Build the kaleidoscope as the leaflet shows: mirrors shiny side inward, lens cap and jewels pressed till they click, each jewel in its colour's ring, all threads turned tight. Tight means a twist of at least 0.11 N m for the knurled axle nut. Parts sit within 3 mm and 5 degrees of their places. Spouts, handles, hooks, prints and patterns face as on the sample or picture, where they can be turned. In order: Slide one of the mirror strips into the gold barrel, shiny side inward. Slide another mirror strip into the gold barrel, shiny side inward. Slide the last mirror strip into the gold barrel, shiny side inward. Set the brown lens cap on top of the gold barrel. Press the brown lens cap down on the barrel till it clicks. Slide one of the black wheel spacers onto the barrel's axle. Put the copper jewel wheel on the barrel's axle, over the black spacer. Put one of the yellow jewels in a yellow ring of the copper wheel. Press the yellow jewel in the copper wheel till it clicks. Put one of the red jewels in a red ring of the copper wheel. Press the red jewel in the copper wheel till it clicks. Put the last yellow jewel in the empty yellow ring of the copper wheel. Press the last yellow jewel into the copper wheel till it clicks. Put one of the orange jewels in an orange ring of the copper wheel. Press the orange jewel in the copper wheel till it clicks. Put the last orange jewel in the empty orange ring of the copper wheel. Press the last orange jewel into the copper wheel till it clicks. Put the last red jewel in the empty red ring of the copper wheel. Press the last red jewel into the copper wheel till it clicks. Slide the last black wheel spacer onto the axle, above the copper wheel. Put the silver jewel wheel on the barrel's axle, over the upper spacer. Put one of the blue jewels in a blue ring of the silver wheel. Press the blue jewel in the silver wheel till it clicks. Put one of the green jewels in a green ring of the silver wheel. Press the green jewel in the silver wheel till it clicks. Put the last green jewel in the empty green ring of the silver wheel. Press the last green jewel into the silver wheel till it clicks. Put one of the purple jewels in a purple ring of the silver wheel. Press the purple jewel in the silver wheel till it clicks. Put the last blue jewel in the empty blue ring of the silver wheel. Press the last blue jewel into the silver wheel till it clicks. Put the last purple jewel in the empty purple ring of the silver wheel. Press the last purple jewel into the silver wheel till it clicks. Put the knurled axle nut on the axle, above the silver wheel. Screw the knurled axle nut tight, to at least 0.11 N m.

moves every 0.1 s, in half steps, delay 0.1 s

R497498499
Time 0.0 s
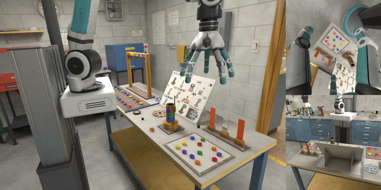C519 R557539405500600500473500596158t500410647i585472647m553573647r447573647l415472647e464440424

B500504500
B499515500
B498529500
B498542500
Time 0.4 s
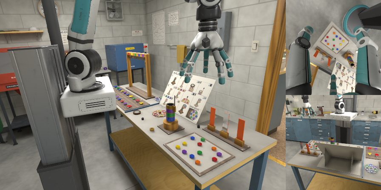C519 R556539407500600500473500596158t500410647i585472647m553573647r447573647l415472647e463440426

B498550501
B497553501
B497551500
B498545500
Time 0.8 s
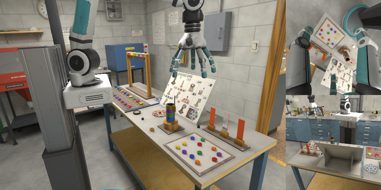C519 R549539430500600500473500596158t500410647i585472647m553573647r447573647l415472647e457440445

B498534500
B499521500
hold
hold
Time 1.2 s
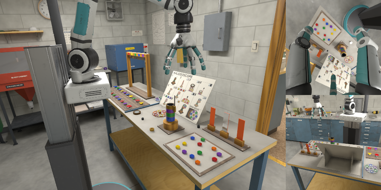C519 R545539442500600500473500596158t500410647i585472647m553573647r447573647l415472647e452440460

hold
hold
hold
hold
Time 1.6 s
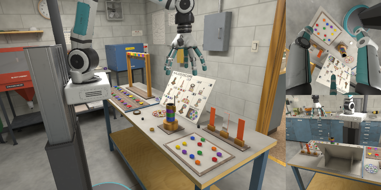C519 R545539441500600500473500596158t500410647i585472647m553573647r447573647l415472647e452440460

hold
hold
hold
Ri503499499l497499499
Ri511497495l489497495
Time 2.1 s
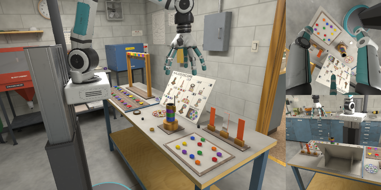C519 R545539441500600500473500596158t500410647i586472647m553573647r447573647l414472647e452440460

Ri514496493l486496493
Ri521493486l479493486
Ri517494488l483494488
hold
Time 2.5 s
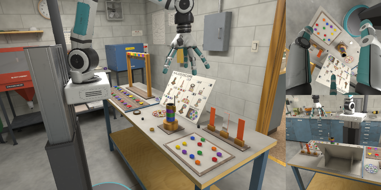C519 R545539441500600500473500596158t500410647i603467637m553573647r447573647l397467637e452440460

Ri507498494l493498494
Ri503499497l497499497
Rt500501500
R506504498500506500500t500504500m498497500r502497500
R520514498500512500500t500507500m496494500r504494500
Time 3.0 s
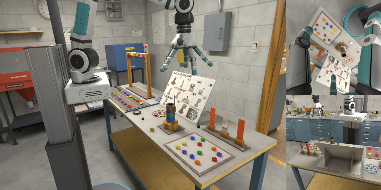C519 R545539441500600500473500596158t500410647i611464631m553573647r447573647l389464631e452440460

R544530494500524500500t500510500m494492500r506492500
R567546491500538500500t500510500m494491500r506491500
R581558491500548500500t500508500m494491500r506491500
R587560489499550498500t500506500m494491500r506491500
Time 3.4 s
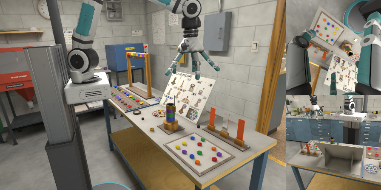C519 R554545440499600500491500600142t500421647i611464631m547564647r453564647l389464631e462443458

R589560489499552498500t500505500m493491500r507491500
R589560489499552498500t500506500m493491500r507491500
R589558490499552498500t500507500m493491500r507491500
R589556490499552498500t500508500m494491500r506491500
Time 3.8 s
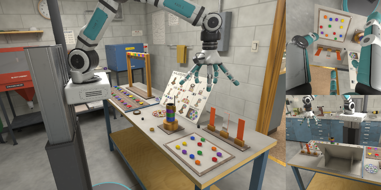C519 R576560438499600500534501594116t500430647i611464631m538552647r462552647l389464631e487459454

R589556490499552498500t500508500m493491500r507491500
R591556490499552498500t500508500m493491500r507491500
R587552491499548498500t500508500m493491500r507491500
R579546492499544498500t500508500m493490500r507490500
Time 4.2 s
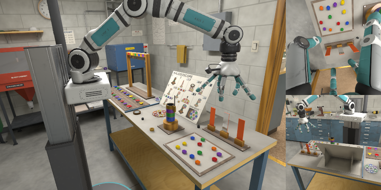C519 R596573436499600500567501574092t500440647i611464631m530541647r470541647l389464631e503480452

R571538492501540497500t500509500m493490500r507490500
R557532494501532496500t500510500m493490500r507490500
R546528494499526496500t500511500m493490500r507490500
R532524496499520498500t500511500m493490500r507490500
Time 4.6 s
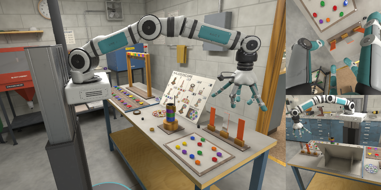C519 R609581434499600500583501555070t500450647i611464631m523532647r477532647l389464631e511496451

R516528499t500511499m496495499r504495499
R504522501t500511499m497496499r503496499
R498510501t500511500
Rt500504499m499498499r501498499
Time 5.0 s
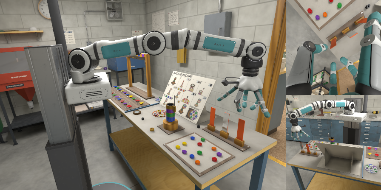C519 R615587434500600500588500548047t500463646i611464631m517523647r483523647l389464631e515510450

Rt500510496i500500499m493490496r507490496l500500499
Rt500502500i502499498m500500501r500500501l498499498
Rt500502501m501502501r499502501
Rt500500502m503504502
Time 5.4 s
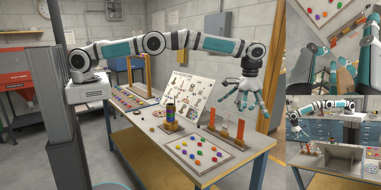C519 R615587434500600500588500548033t500472645i610464632m514519645r486519645l390464632e515510450

R494496500t500507497i501500499m496495497r504495497l499500499
Rt500501500i501500499m501501500r500501500l499500499
Rt500499501r499501501
R496498501i503499497l497499497
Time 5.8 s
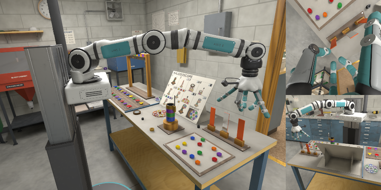C519 R614587434500600500588500548030t500476644i611464631m513518645r487519645l389464631e514509450

hold
R496498501i502499498r500499500l498499498
R494510500t500504500m498497500r503496500
R492526501t500508500m496494500r505494500
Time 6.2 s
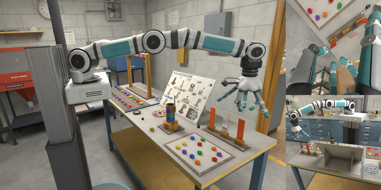C519 R614587434500600500588500548037t500473647i612464630m516522646r485521647l388464630e514509450

R492548501t500510500i501500499m494491500r506492500l499500499
R492564501500498500500t500505500m496494500r503495500
R492558501t500505500m497496500r503496500
R496538501t500501499m499499499r501498499
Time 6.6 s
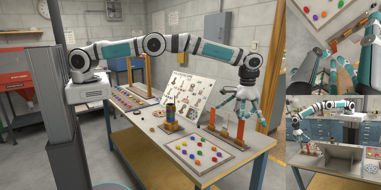C519 R613598434499600500587500549020t500482647i611464631m511514647r490514647l389464631e515512450

R496516501t500505498i500500499m498497498r503496498l500500499
R496504501499502498500t500502500i502499498m499498500r502498500l498499498
Rt500503501m498498501r503497500
R498498501500502500500t500503501m498498501r502497500
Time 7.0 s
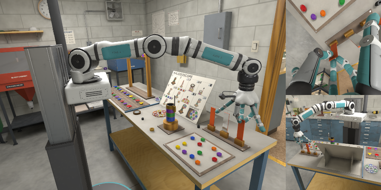C519 R613602434500600500588500548013t500486646i611464631m509512646r492511647l389464631e515513450

Rt500504500m497497500r503496500
Rt500505500i501500499m497496500r503496500l499500499
Rt500505500m497496500r503496500
Rt500505500m496496500r504495502
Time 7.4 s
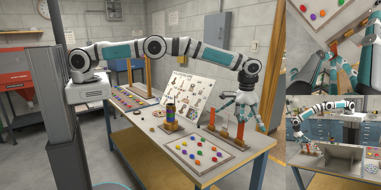C519 R613602434500600500588500547005t500491647i612464630m508509647r494508648l388464630e515514450

R496496499t500499500m495494501r502498500
R496488499t500502499m494494501r503496498
R496474501t500506497i501500499m496496496r505494495l499500499
R496456501t500510495i497501502m494495492r507492494l503501502
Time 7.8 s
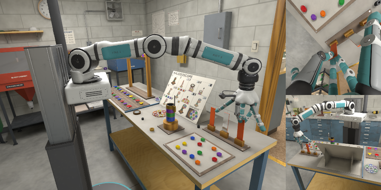C519 R613601434500600500588500547003t500490648i611464631m507507651r494507649l389464631e515513450

R496446501t500509495i494502505l506502505
R484442509500510500500i493502505m495495494l507502505
R471440520500522500500i496501503l504501503
R456434533500536500500t500507496i498501501l502501501
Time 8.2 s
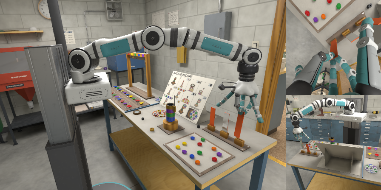C519 R611590435500600500590500543001t500492647i601467639m507507647r494506649l399467639e514505451

R444428541500544500500
R440422542500548500500
R438422543501550502500i502499498l498499498
R439424545501550502500
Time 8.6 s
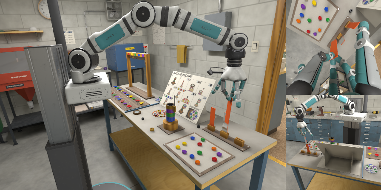C519 R600575444501600500599499511001t500492647i596469642m507507647r494506649l404469642e505481455

R437428547501550502500
R432434549501550502500
R428438550501552502500
R427444553500552500500
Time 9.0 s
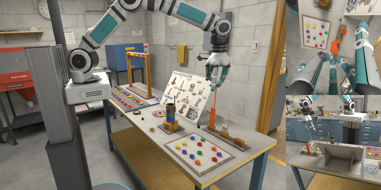C519 R584559455500600500595500469001t500492647i595469643m507507647r494506649l405469643e488460461

R425450555500552500500
R421458557501552502500
R420464557501552502500
R418472558501550502500
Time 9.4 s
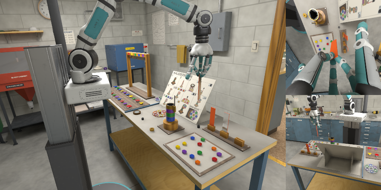C519 R570550466500600499579499439001t500492647i595469643m507507647r494506649l405469643e477451465

R416476560501550502500
R416480560500550500500
R416482558500550500500
R421498555503554501500
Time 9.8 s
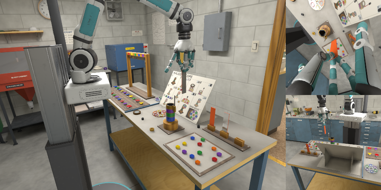C519 R552546479500600499551499414001t500492647i595469643m507507647r494506649l405469643e461443468

R430516550503558501500
R446544536501558502500
R465564522500554500500
R484562509500540500500
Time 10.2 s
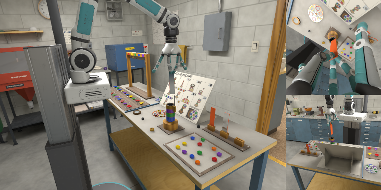C519 R538552489500600499512499401001t500492647i595469643m507507647r494506649l405469643e452440470

R494544500502522499500
R497522497502508499500
R497506497
hold
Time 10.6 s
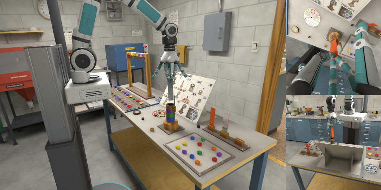C519 R537560490500600500497500400001t500492647i595469643m507507647r494506649l405469643e455441471

hold
hold
hold
R501498496
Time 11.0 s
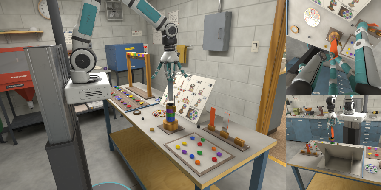C519 R537560490500600500497500400001t500492647i595469643m507507647r494506649l405469643e455441471

hold
hold
R499498496
hold
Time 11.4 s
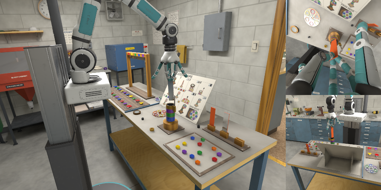C519 R538560490500600500497500400001t500492647i595469643m507507647r494506649l405469643e455441471

hold
R497502497499498503500
R495508497495496506500
R495510497495494506500
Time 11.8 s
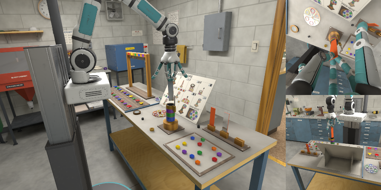C519 R538561490499600499498499400001t500492647i595469643m507507647r494506649l405469643e456441471

R497508497495492506500
R497506497
R497502499499498503500
hold
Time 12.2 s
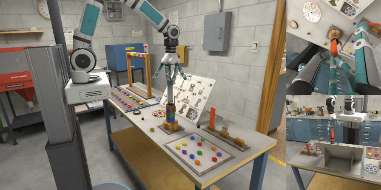C519 R537563489495600496502496400001t500492647i595469643m507507647r494506649l405469643e459442472

hold
R499502498
R501508497
R499510498
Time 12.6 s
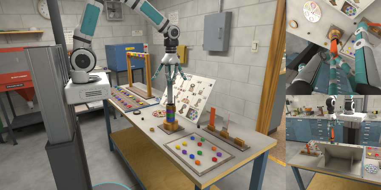C519 R537563490495600496503496400001t500492647i595469643m507507647r494506649l405469643e459442472

R497512497
R497510497
R499506498
R499502498
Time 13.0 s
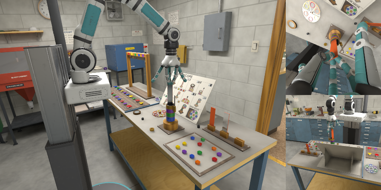C519 R537566489495600496502496400001t500492647i595469643m507507647r494506649l405469643e461443473

hold
hold
hold
R497510499
R497524499499500498500
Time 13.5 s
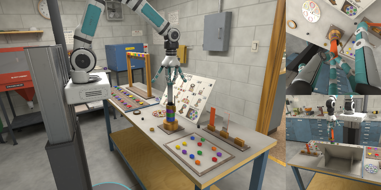C519 R537566489495600496502496400001t500492647i595469643m507507647r494506649l405469643e461443473

R497544499
R497558497
R497572497
R497576497
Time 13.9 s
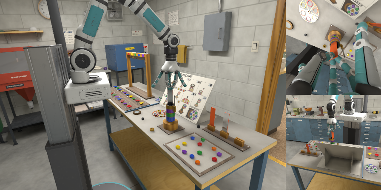C519 R537575490495600495502495400001t500492647i595469643m507507647r494506649l405469643e466445474

R497574497
R497564499
R497544499
R499526498
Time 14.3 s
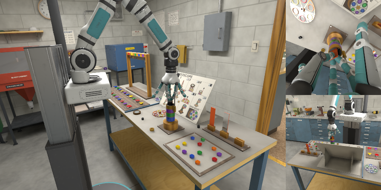C519 R537591490495600495502495400001t500492647i595469643m507507647r494506649l405469643e476451476

R499512496
Rt500506497r506492494
hold
R497496499
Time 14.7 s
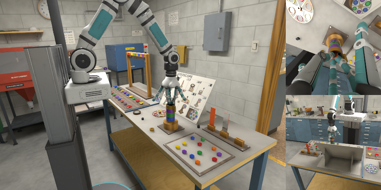C519 R537595489495600495502495400002t500492647i595469643m507507647r494506649l405469643e478453477

Rt500505497i504499498m496496497r505494496l496499498
R499500498t500502499i501500499m499499499r502498499l499500499
Rt500499500i499500500m500501500r500500499l501500500
Ri499500501r500501499l501500501
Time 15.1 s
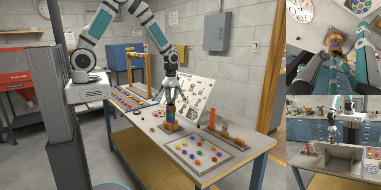C519 R537595490496600495502496400002t500492647i596469642m507508647r494507649l404469642e478453477

R497498499t500499500m500501500r499501499
Rm501501499
Rt500497499i502499499m502502499r498503499l498499499
Rt500495499i508498495m502503499r498504499l492498495
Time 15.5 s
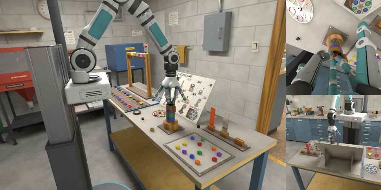C519 R537595490496600495502496400006t500490647i596469643m508509648r493508648l404469643e478453477

Rt500496500i508498494m501502500l492498494
Rt500498500i512496491m500501500r500502499l488497491
hold
Ri508497494m499500500l492497494
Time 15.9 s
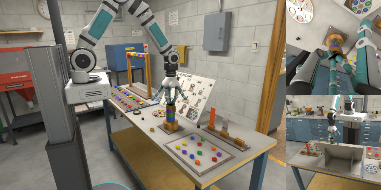C519 R537595490495600495502496400013t500486647i601467639m509511647r491511647l399467639e478453477

hold
R499496498i504499496l496498496
R499484498i505499496l496499496
R499466498i504499496
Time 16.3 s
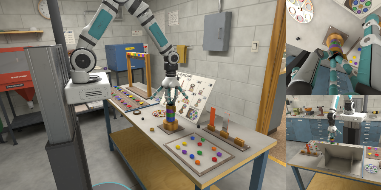C519 R537595490495600495502496400012t500486647i609465633m508511647r492511646l391464633e478453477

R497440497
R497420497t500498500m501502500r499502500
R503416495500508500500t500495500m503504500r497504500
R512428492500516500500t500491500m505507500r495507500
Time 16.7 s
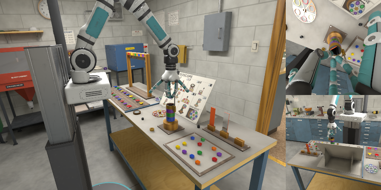C519 R537584490496600496502496400013t500486647i612464629m508511647r492512646l388464630e471448475

R535456478499524498500t500489500m506509500r493509500
R558482465499532498500m505507500
R580496454501538497500
R590500448501540497500
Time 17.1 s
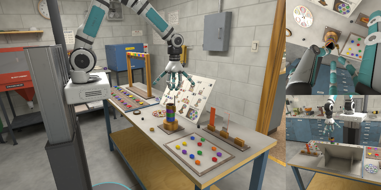C519 R544573486496600496485495401033t500475646i612464629m514519646r486520646l388464629e469447473

R596502444501542496500m501501500
R595504442501542496500
R593506443499542496500
R594510445499544496500
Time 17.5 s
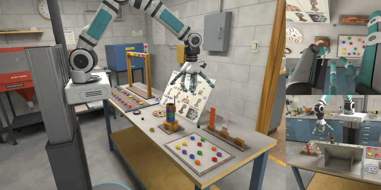C519 R565574474497600498455497411037t500473647i612464629m516521646r484522646l388464629e482455469

R594516447501544496500
R592520447501542496500
R592522446501542496500
R589524449501542496500
